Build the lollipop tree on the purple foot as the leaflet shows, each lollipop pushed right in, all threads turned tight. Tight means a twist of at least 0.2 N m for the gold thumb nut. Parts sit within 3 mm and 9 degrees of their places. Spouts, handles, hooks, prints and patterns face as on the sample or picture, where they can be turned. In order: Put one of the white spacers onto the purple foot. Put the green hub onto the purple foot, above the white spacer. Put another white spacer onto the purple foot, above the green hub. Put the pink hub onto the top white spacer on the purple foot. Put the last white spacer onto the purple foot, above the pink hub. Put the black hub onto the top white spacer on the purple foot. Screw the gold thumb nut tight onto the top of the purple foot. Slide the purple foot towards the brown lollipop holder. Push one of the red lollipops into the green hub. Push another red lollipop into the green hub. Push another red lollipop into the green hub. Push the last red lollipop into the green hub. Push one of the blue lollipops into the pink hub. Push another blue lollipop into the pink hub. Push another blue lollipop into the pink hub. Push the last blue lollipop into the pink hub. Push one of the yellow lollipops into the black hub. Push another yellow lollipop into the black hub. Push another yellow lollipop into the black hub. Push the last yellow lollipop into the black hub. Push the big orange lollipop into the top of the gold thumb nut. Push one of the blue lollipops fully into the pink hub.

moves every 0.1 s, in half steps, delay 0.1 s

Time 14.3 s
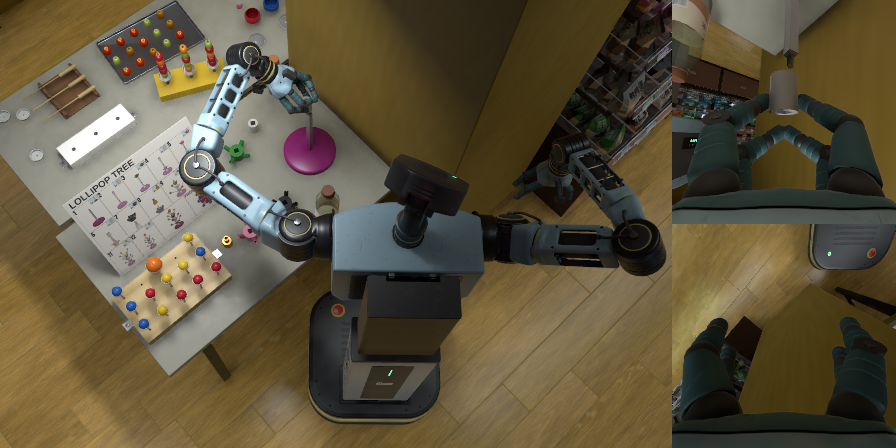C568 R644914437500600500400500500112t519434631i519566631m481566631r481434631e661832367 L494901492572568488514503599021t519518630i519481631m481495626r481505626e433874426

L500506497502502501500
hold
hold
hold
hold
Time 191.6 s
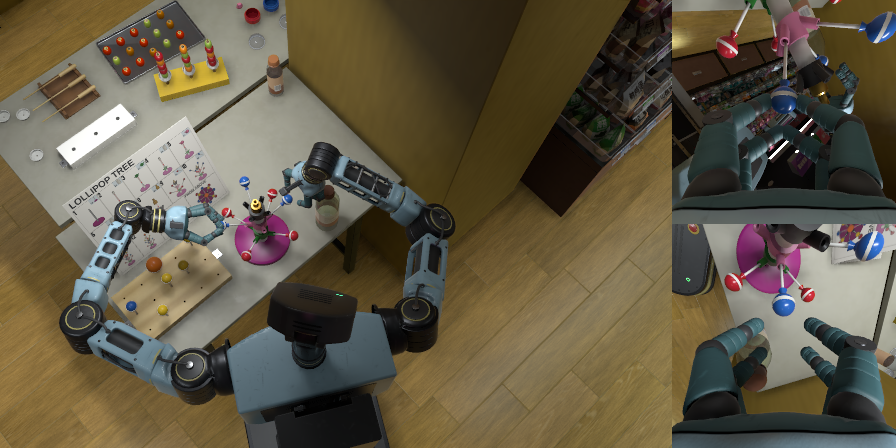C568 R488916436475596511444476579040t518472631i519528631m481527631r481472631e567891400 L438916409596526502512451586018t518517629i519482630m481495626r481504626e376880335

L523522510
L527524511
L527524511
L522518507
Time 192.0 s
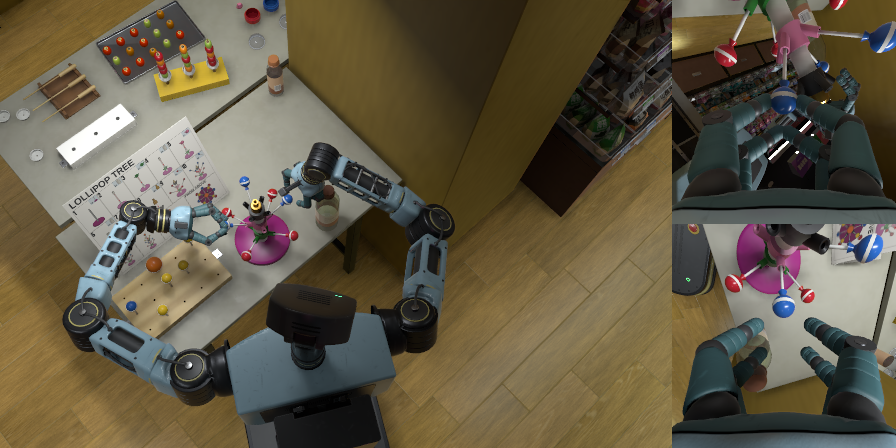C568 R488916435475596511443476579040t518472631i519528631m481527631r481472631e567891400 L441919411596526502512451586019t518517629i519482630m481495626r481504626e377881337

L516512505
hold
L515508504498500499500
hold
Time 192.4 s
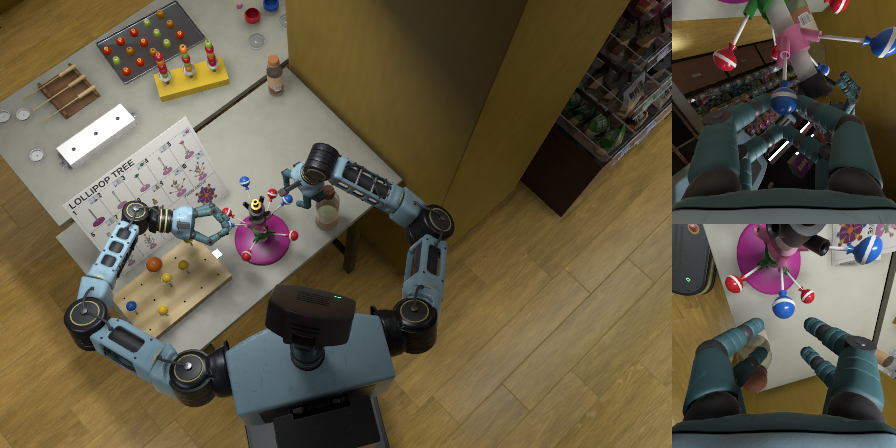C568 R488916435475596512443476579040t518472631i519528631m481527631r481472631e567891400 L441920411596527502512451586019t518517629i519482630m481495626r481504626e378882338

hold
R511492509 L510502500t501477489i500536479m500523484r500477484
R518482519 L506498499t500492497i500513495m500509495r500492495
R535464540 L504496498t500501500i500499500m500499500r500501500
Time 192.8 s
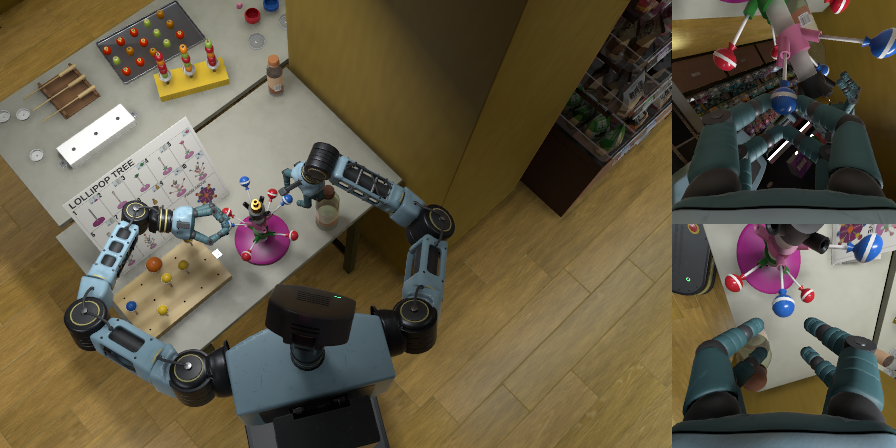C568 R488915436475596511443476579040t518472631i519528631m481527631r481472631e567891400 L441920411596527502511451587019t518517629i519482630m481494626r481504626e378882338

R550450559 Lt500503500i500497500m500497500r500503500
R569442584 Lt500505500i500496500m500495500r500504500
R584440606 L502498497t500510501i500492500m500486503r500515503
R598452622 L489490494t500510502i500492500m500484504r500517504
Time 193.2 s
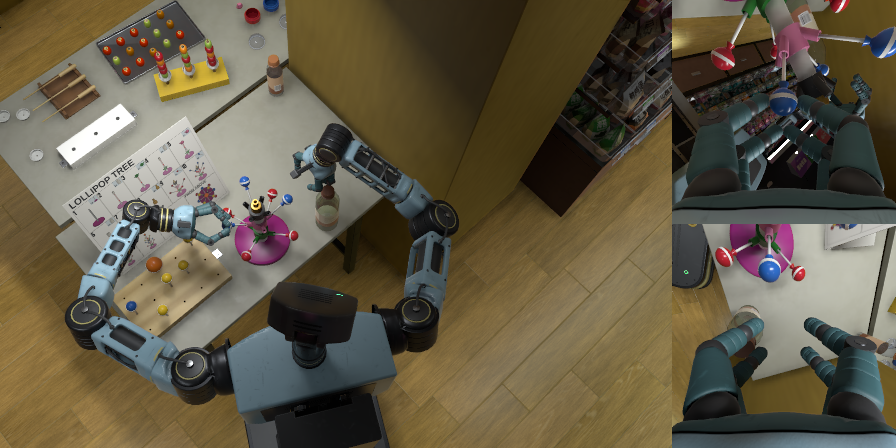C568 R496908446474596511444476579040t518472631i519528631m481527631r481472631e569887401 L442920411596526502512452587028t518522629i519477631m481490627r481508626e378882338

R606468628 L473484492t501503502i500497501r500515504
R600490622 L450472486499500502500m500492502r500509502
R587508606 L428468475498502506500r500505501
R567518580 L402478454492502514500i500501500m500497501
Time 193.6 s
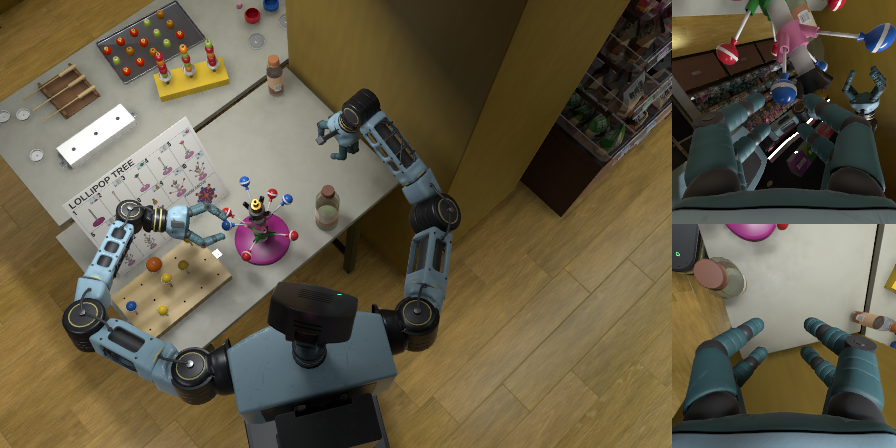C568 R513904467474596510443476579040t518472631i519528631m481527631r481472631e568879403 L436917410596527502512452587038t519527631i519473631m481475631r481525631e376880335

R547518554 L381494432486504525500
R528514529 L367512411479504537500e475462438
L360528396473506547500m500499500
L358538389471504556500
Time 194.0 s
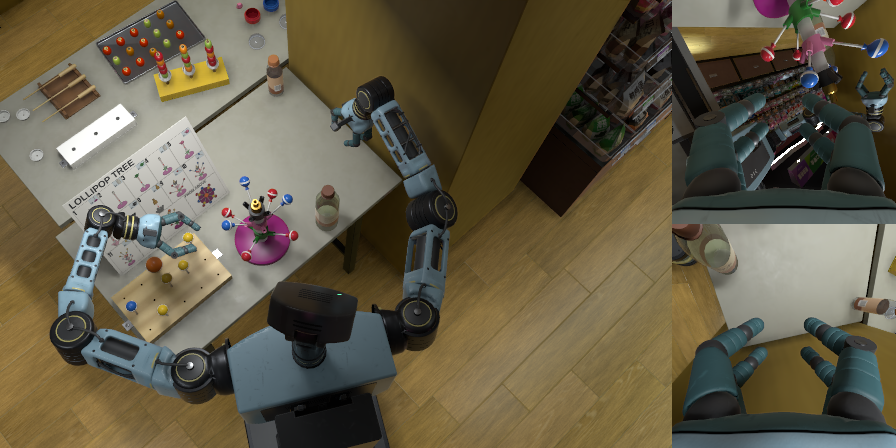C568 R518906474474596511443476579040t518472631i519528631m481527631r481472631e566877403 L419917400592539498519460590037t519526631i519473631m481474631r481526631e373877328

L359546385468504561500
L362554384469502562500
L369562385470500561500
L383568393475498554500
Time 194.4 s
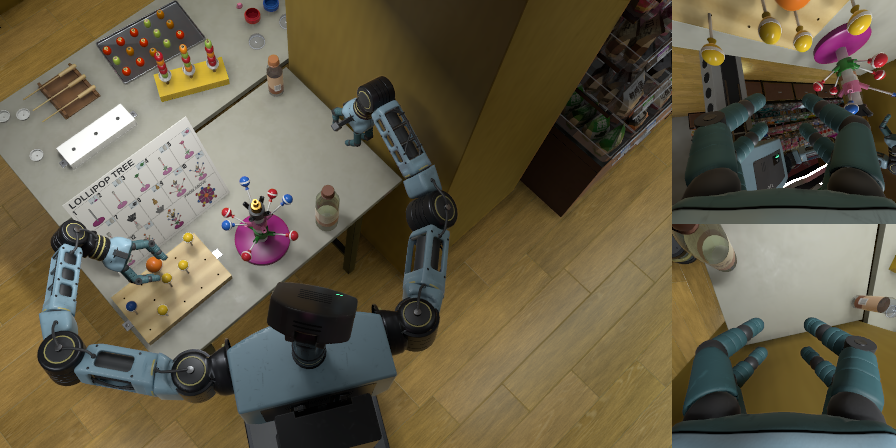C568 R519906475474596511443476579040t518472631i519528631m481527631r481472631e566877403 L397925383576564489528482594037t519526631i519473631m481473631r481526631e370872317

L403570404481498544500
L433564427488500531500
L460554451492500519500
L483534474496502512500
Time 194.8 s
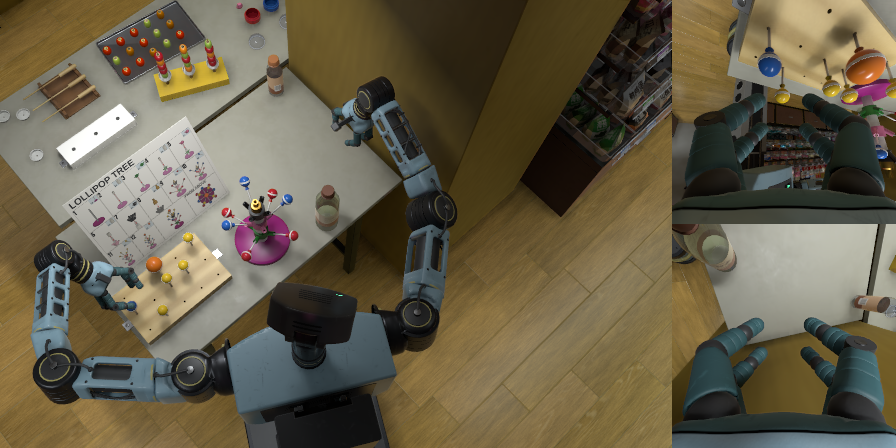C568 R518906475475596511443476579040t518472631i519528631m481527631r481472631e566877403 L382935369560578484529497596037t519526631i519473631m481473631r481526631e370872308

hold
L499506494
hold
hold
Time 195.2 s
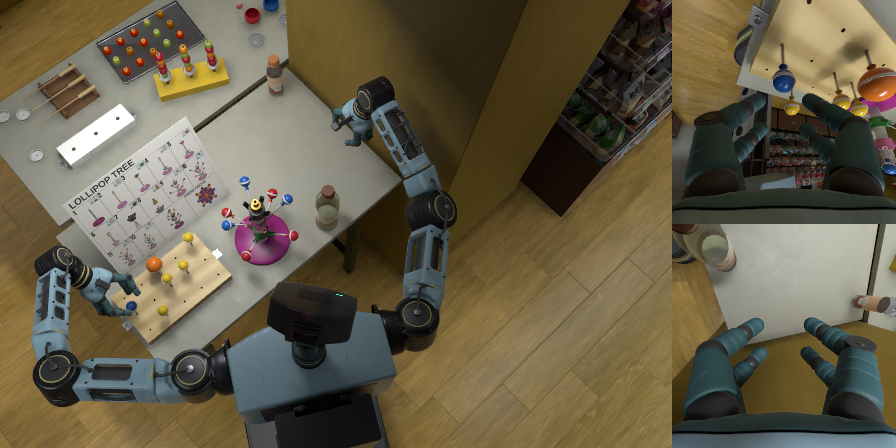C568 R518906475475596511443476579040t518472631i519528631m481527631r481472631e566877403 L380939367557580482530500595037t519526631i519473631m481473631r481526631e370873306

hold
L507514498
L514530495
L518544494
L518548494t500493500i500506500m500506500r500495501
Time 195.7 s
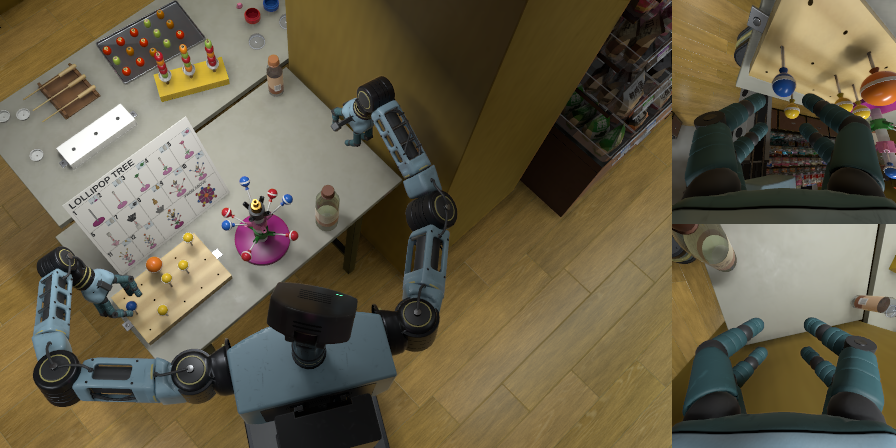C568 R519906475475596511443476579040t518472631i519528631m481527631r481472631e566877403 L381943367557580482530500595037t519526631i519473631m481473631r481526631e370873307

L514534495t500488500i500512500m500512500r500489501
L508520496t500494500i500506500m500507500r500494500
Lt500491496i500515495m500515495r500486495
Lt500481490i500531484m500528485r500472485
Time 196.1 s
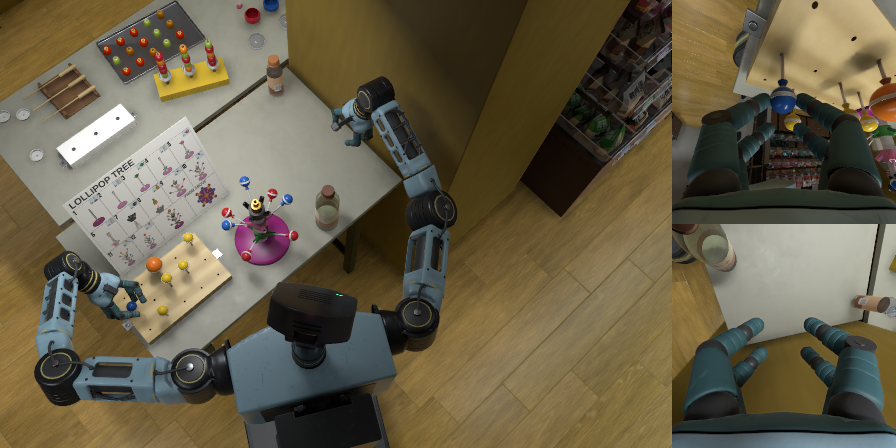C568 R519906475475596511443476579040t518472631i519528631m481527631r481472631e566877403 L382947366557580482530500595023t519519632i519479632m481482631r481519631e370874307

Lt500471483i500543471m500539473r500461473
L501498498t500470484i500544470r500468477
L501488498t500470484i500545469m500528479
L503472500i500545468
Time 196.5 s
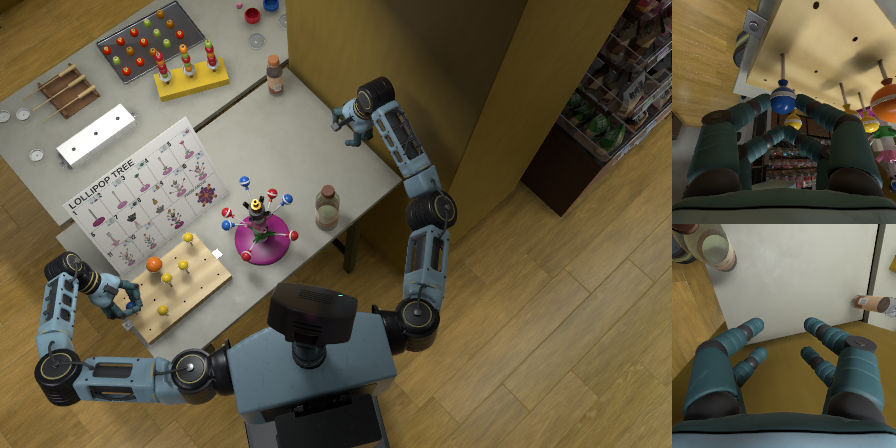C568 R519906475475596511444476579040t518472631i519528631m481527631r481472631e566877403 L383947366557580482530500595019t519516629i519481631m481495625r481505625e370874307

L504442501502500501500
L513412503505504504500
L542392508511510509500
L579386516519518515500
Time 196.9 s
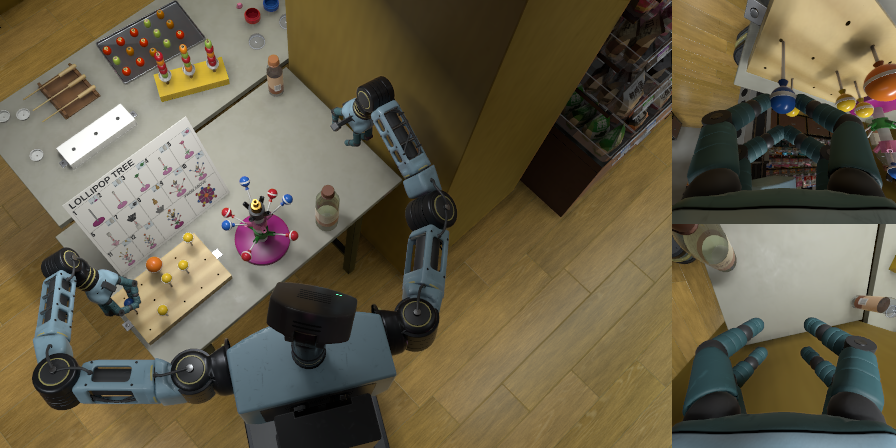C568 R518906475475596511443476579040t518472631i519528631m481527631r481472631e566877403 L383938366556581482531499595019t519516629i519481631m481495625r481505625e370873305

L616396524527528521500
L641410531533536526500
L660426536537544531500
Re497500500 L668440538537550537500e497478566
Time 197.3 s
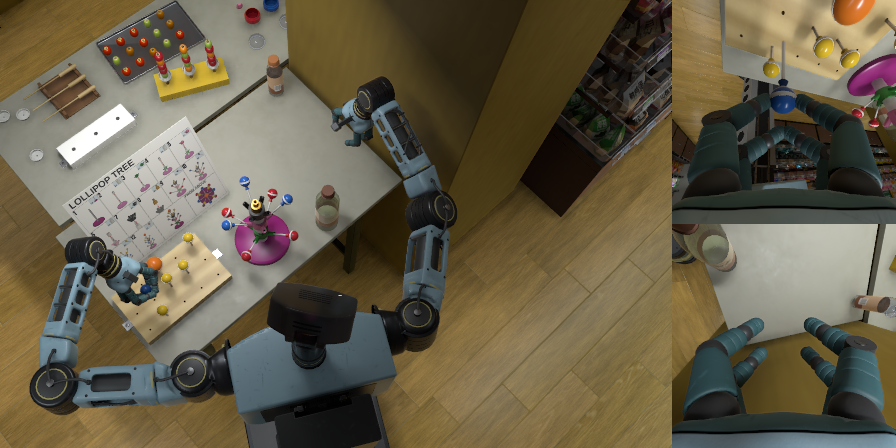C568 R519906475475596511443476579040t518472631i519528631m481527631r481472631e566877403 L400923371544589487545491589019t519516629i519481631m481495625r481505625e370870301

L674452540538554540500e503468604
L676460541535558543500
L679468541531560545500
L680474542528560545500
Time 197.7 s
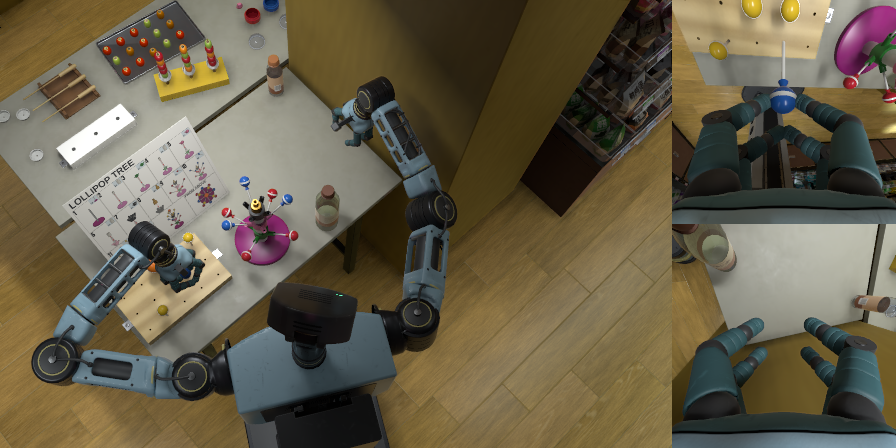C568 R519906475475596511443476579040t518472631i519528631m481527631r481472631e566877403 L425916377520598495571489570019t519516629i519481631m481495625r481505625e370866314

L681482545524558544500
L680486546520556543500
L675494548515550539500e660448686
L665502548511542534500e671458654
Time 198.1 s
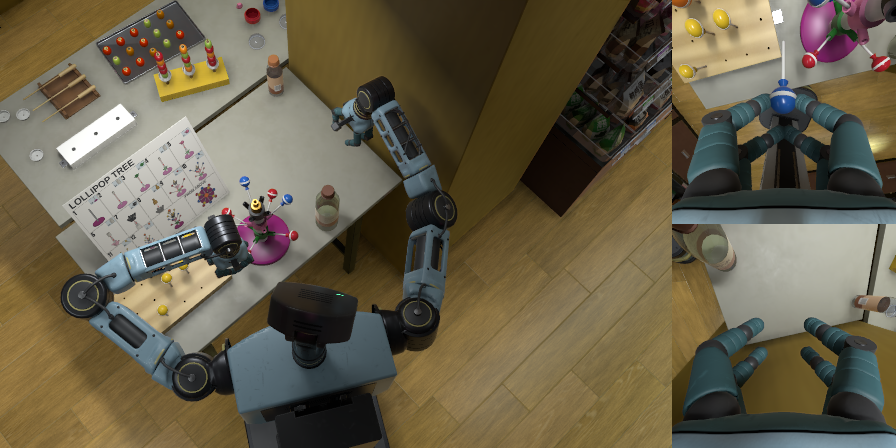C568 R519907475475596511444476579040t518472631i519528631m481527631r481472631e566877403 L452913385496600504590502544019t519516629i519481631m481495625r481505625e382858345

L640514546509532527500
L605522541506522518500
L561526535504514511500
L526526528
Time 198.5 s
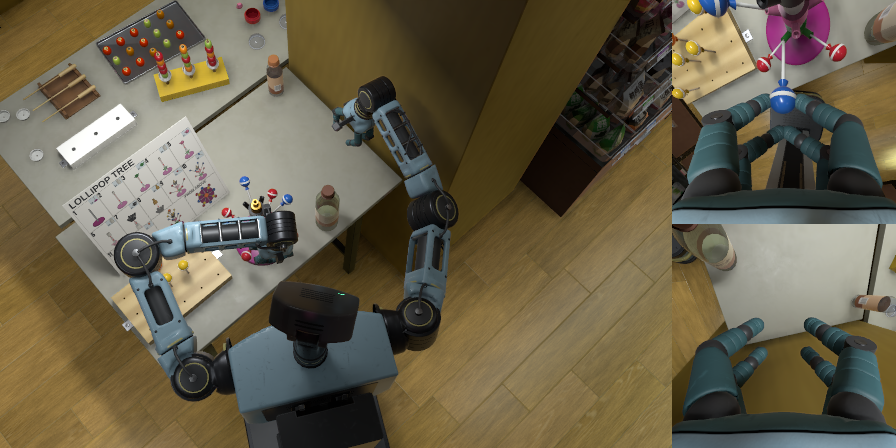C568 R519907475474596511444476579040t518472631i519528631m481527631r481472631e566877403 L473915393481598510595515528019t519516629i519481631m481495625r481505625e410853368

L506520518
hold
hold
hold
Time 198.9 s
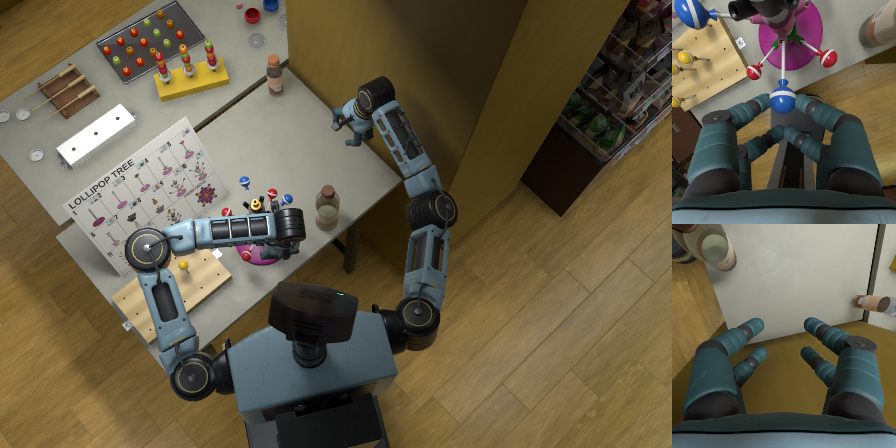C568 R519907475474596511444476579040t518472631i519528631m481527631r481472631e566877403 L474917396481598511595516527019t519516629i519481631m481495625r481505625e412854369

L498500499
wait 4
L497500498t500471485i500545467
hold
hold
hold
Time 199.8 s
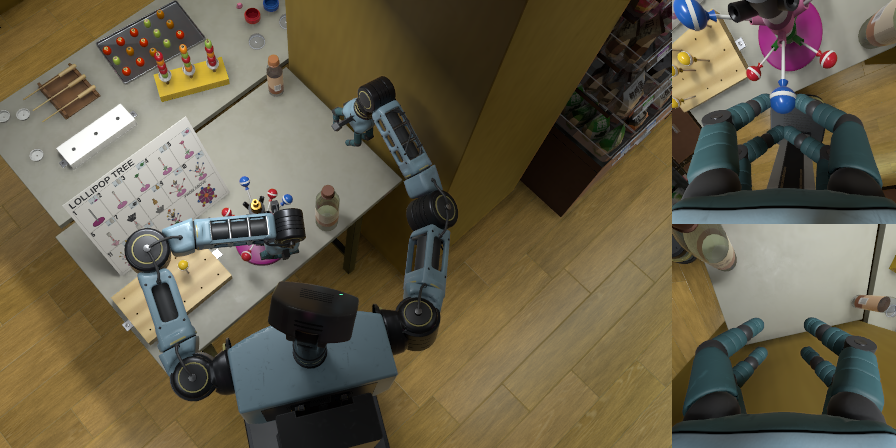C568 R519907475474596511444476579040t518472631i519528631m481527631r481472631e566877403 L474918396481598511595515527019t519517629i519481631m481495625r481505625e411854369

L501502493499498502500
L502506491
L499510494
L496512502499498502500
L493516509
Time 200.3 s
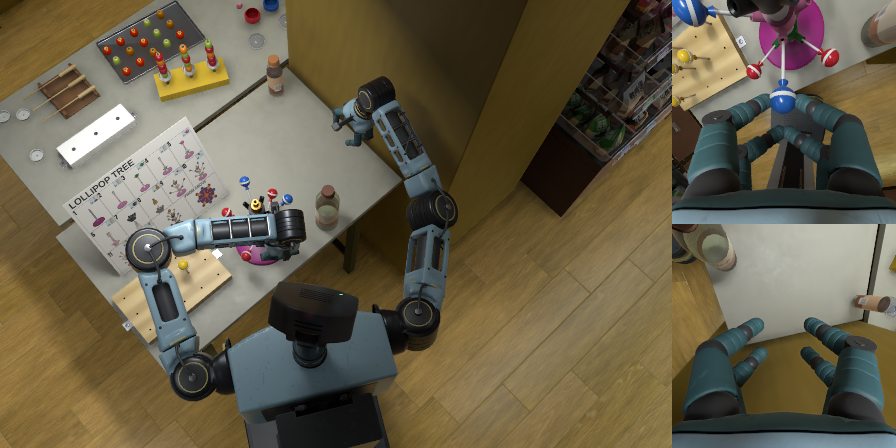C568 R519907475474596511444476579040t518472631i519528631m481527631r481472631e566877403 L474919395480597511595516527019t519516629i519481631m481495625r481505625e412855369

L490518513
L489520517
L488522519
L487524520
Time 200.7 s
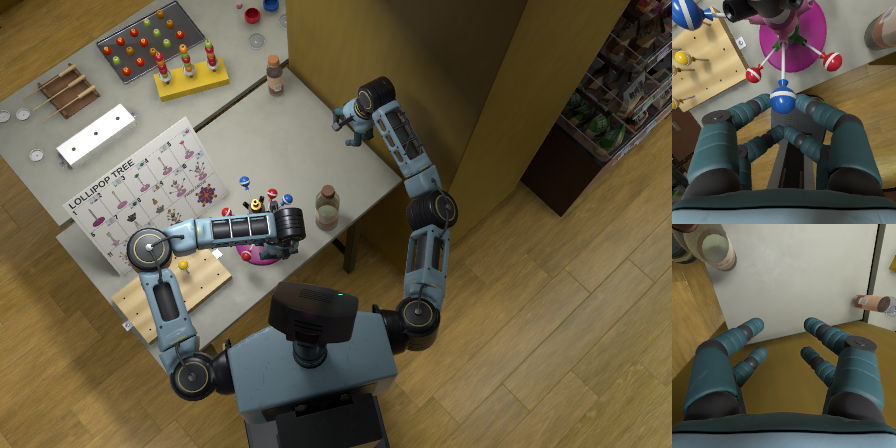C568 R519906475474596511444476579040t518472631i519528631m481527631r481472631e566877403 L473921397480597510595517528019t519517629i519481631m481495625r481505625e412856369

L486526522
L488520519
hold
Lt500470484i500545469
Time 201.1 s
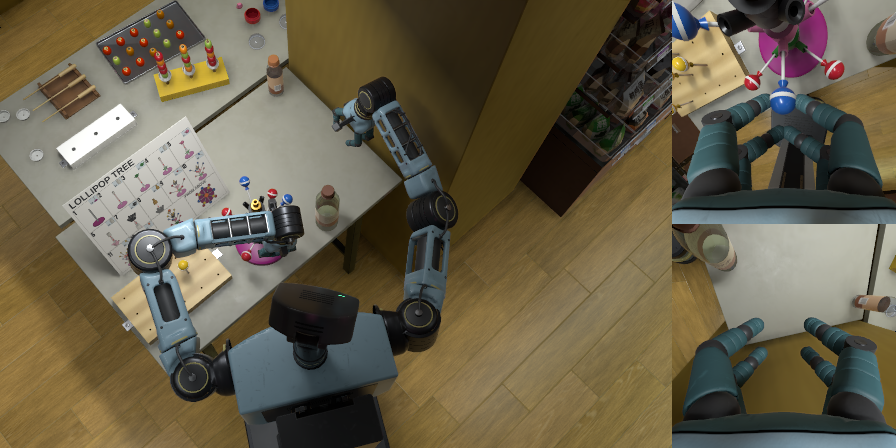C568 R519906474474596511444476579040t518472631i519528631m481527631r481472631e566877403 L472923399480597510595517528019t519517629i519481630m481495625r481505625e412857370

hold
hold
L496504502t500484493i500526488m500515491r500484491
L497500498t501500500i500501500m500499500r500499500
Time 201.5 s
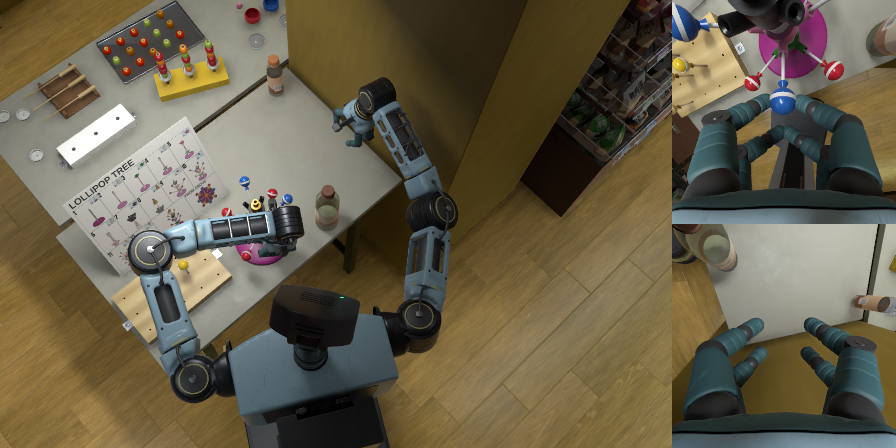C568 R519906474474596512444475579040t518472631i519528631m481527631r481472631e565877403 L472923399479597511595517528019t518517629i519481631m481495625r481505625e412858370

L498500496t500502500i500498500m500498500r500502500
Lt500504500i500496500m500496500r500504500
Lt500509501i500492500m500488502r500513502
L499496494t500510501i500492500m500485504r500515504
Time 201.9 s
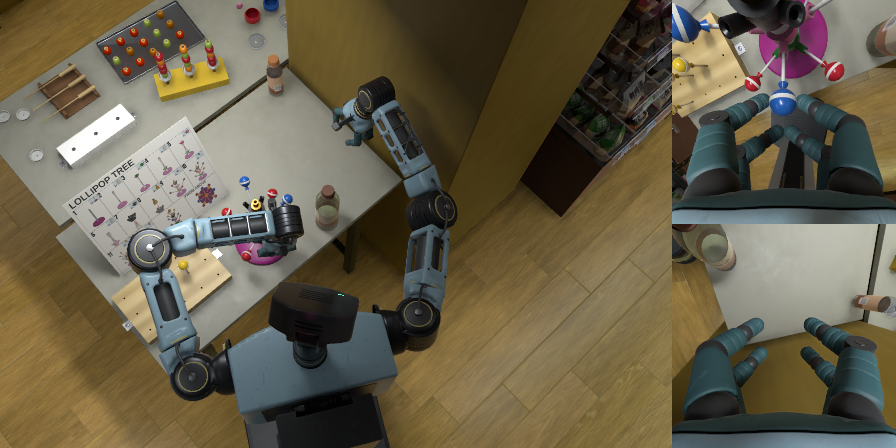C568 R519907475474596511444476579040t518472631i519528631m481527631r481472631e566877403 L472924400480597510594517528027t518521630i519477631m481492626r481508626e411857370

L503486490t500506501i500496500m500485504r500515504
L507474485t500501501i500500501m500490503
L512458479i500502500r500506501
L510446475500500497500m500497501r500503501
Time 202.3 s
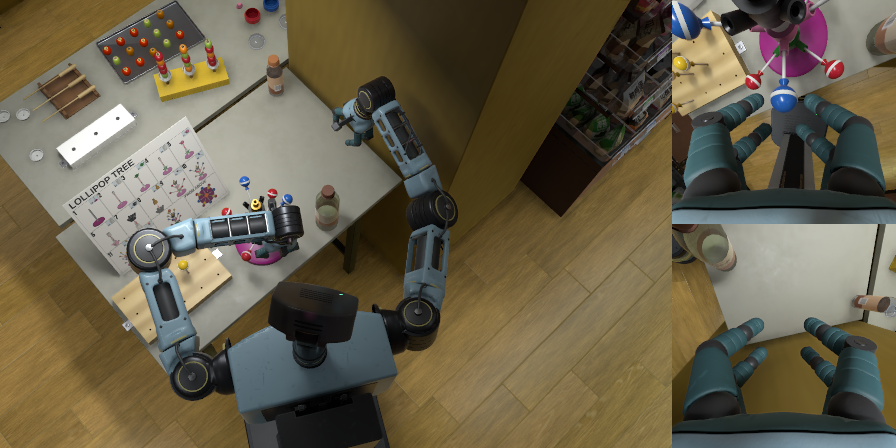C568 R519906475474596511444476579040t518472631i519528631m481527631r481472631e566877403 L472922399480597510594517528040t518528631i519472631m481477630r481523630e411857370

L487446475498496493500m500498501r500502501
L453456476494490488500
L406472480489482479500
L368486483483474466500
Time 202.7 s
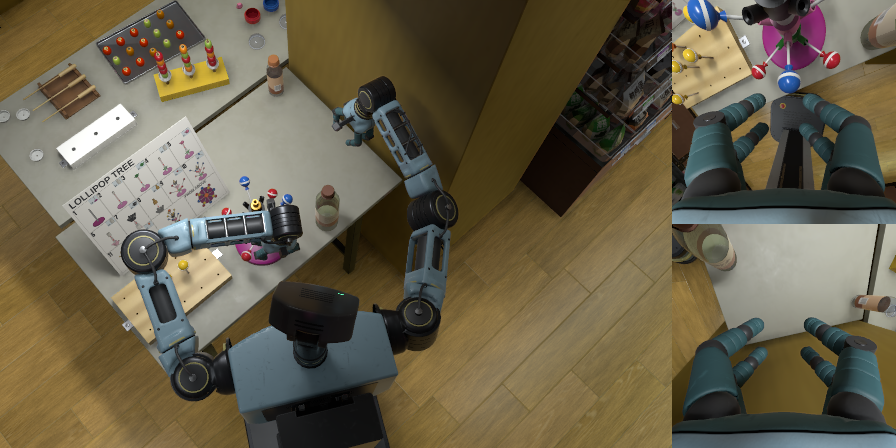C568 R519907475474596511444476579040t518472631i519528631m481527631r481472631e566877403 L471914395482598509595514529037t518527631i519473631m481474631r481526631e408854367

L341500485475464457500
L326510486468456450500
L322522488461452446500e388554361
L322530488456448446500
